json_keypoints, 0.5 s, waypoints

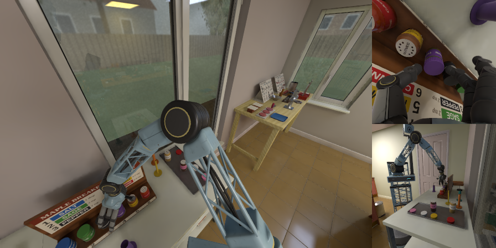R 270 660 134, -4 23 -97, -100 -2 3, 57, tips 0 -41 175, 30 98 174, 0 39 177, -30 96 175. Base. Camera 27 220 929, 81 14 -57, 17 -99 0
{"arm": {"points": [274.3, 633.0, 250.8, 308.2, 660.8, 132.7, 231.5, 659.4, 135.3], "thumb": [0.0, -41.3, 174.9], "index": [30.3, 98.1, 174.1], "middle": [0.0, 38.7, 177.3], "ring": [-30.3, 96.4, 174.8]}, "base": [0.0, 0.0, 0.000]}

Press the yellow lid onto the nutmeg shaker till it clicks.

{"arm": {"points": [295.6, 531.0, 267.7, 338.4, 544.3, 149.6, 263.9, 570.3, 151.9], "thumb": [0.0, -42.4, 175.9], "index": [30.3, 122.2, 159.1], "middle": [0.0, 39.6, 177.8], "ring": [-30.3, 122.2, 159.2]}, "base": [0.2, 0.0, 0.000]}
